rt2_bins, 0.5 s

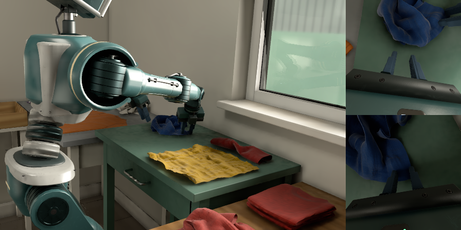R 595 139 840, 15 41 -90, 95 -32 1, 29. L 445 247 891, 42 1 -91, 1 -100 0, 32. Base. Camera -340 -1106 1291, 55 80 -24, 83 -56 4

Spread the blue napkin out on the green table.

0 128 128 123 128 128 128 188 128 128 128 128 128 128 181 128 128 128
